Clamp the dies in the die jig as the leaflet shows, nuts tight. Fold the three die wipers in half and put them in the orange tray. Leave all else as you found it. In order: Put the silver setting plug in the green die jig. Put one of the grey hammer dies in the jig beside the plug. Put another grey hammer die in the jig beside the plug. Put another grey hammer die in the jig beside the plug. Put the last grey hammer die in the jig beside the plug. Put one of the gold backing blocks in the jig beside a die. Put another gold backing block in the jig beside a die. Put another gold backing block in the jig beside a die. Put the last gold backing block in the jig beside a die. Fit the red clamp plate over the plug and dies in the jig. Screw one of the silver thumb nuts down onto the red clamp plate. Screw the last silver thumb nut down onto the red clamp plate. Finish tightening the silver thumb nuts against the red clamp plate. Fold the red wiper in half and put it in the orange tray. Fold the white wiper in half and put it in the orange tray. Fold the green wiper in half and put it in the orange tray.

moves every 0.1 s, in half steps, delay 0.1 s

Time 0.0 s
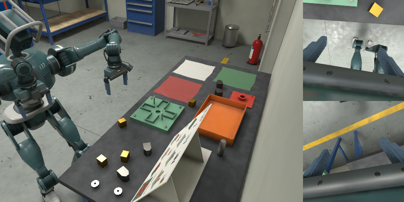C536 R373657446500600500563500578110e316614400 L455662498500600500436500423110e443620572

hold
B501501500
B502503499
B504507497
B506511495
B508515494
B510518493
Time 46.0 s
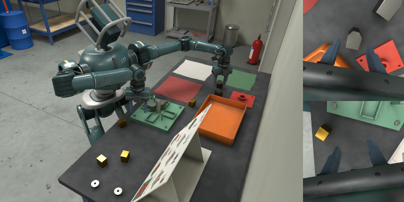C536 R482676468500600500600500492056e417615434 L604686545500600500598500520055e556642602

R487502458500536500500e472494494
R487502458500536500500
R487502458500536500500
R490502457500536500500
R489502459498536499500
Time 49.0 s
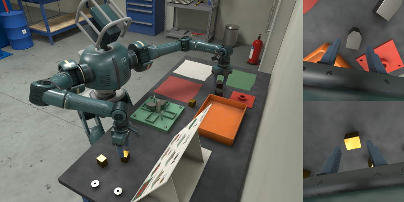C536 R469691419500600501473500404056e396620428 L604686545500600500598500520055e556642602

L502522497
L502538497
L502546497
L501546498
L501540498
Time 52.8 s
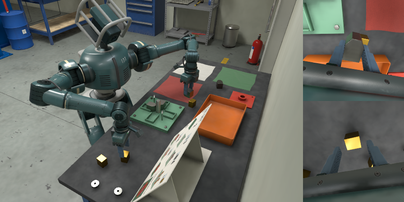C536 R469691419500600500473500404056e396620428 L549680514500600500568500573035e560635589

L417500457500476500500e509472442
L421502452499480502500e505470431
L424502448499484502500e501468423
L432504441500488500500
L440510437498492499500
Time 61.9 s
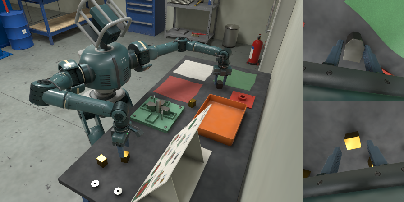C536 R469691419500600500473500404056e396620428 L613701569500600500599500490039e550647611

L500500500502500501464
hold
hold
hold
L500480500500500500500
L498458499
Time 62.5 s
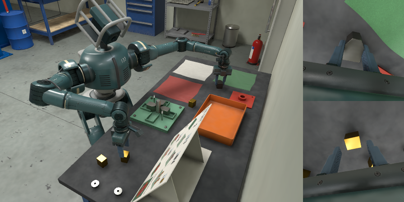C536 R469691420500600500473500404056e396620428 L614700569500600500599500490035e551647611

L494430495
L486414492498502499500
L466422479498504499500
L444444465500506500500
L431462455500508500500
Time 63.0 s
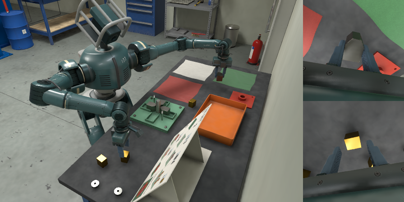C536 R469691420500600500473500404056e396620428 L607683565500600500599499487035e550647612

L425472453500508500500
L422478451500508500500
L421482448500508500500
L423484449499508502500
L423486449499508502500
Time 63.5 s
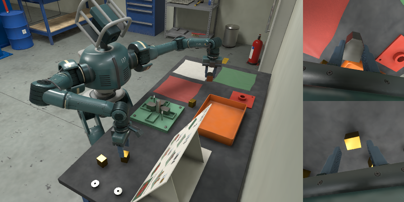C536 R469691419500600500473500404056e396620428 L589678554501600500598499480035e548647614

L421488448499510502500
L421488448500510500500
L421490448500508500500
L421490448499508502500
L421488448499508502500
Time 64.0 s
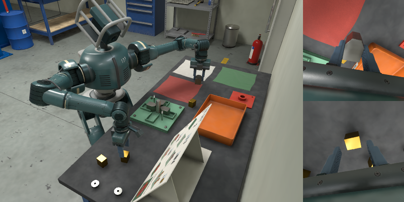C536 R469691419500600500473500404056e396620428 L568675541501600500596499473035e550646611

L421488448499510502500
L420488450500510500500e521482459
L419490454502510501500e521476459
L419490454499510502500
L419490454499510502500
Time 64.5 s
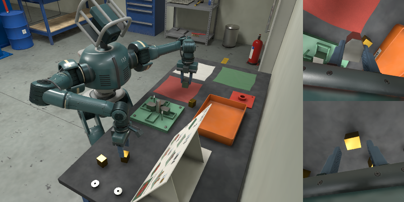C536 R469691419500600500473500404056e396620428 L545673528501600500593499463035e557640599

L419490451500510500500
L420490450500510500500
L421492448499508502500e516464419
L424492445499508502500e511460416
L429494441499508502500
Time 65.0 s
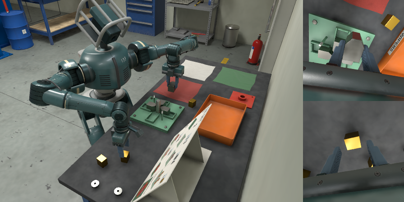C536 R469691419500600500473500404056e396620428 L527671517501600500590499457035e561634584

L433496436500508500500
L438498430500506500500
L442500428499506502500
L446504426499504502500
L450512427499504502500e476484409
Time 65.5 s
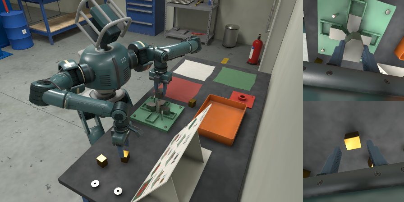C536 R469691419500600500473500404056e396620428 L509672500500600500587500451035e560626557

L459534441e480500427
L473556457e487516448
L487566478e497528470
L498564493e501530486
L502552501e504526495
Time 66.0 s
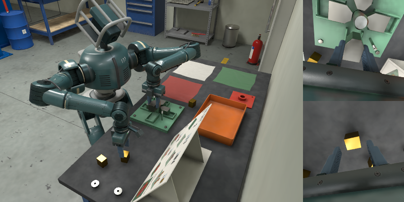C536 R469691419500600500473500404056e396620428 L501686488500600500586500450035e557630539

L502534501e504516501
L500516500
hold
hold
hold
L503496502
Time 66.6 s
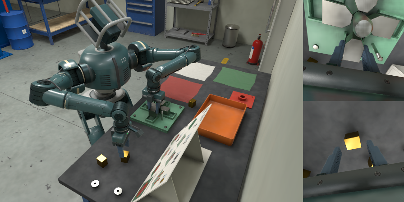C536 R469691419500600500473500404056e396620428 L501691488500600500586500450035e557632539

L505498506501500498500
L506500509
L504502508
L504502508
L502504504
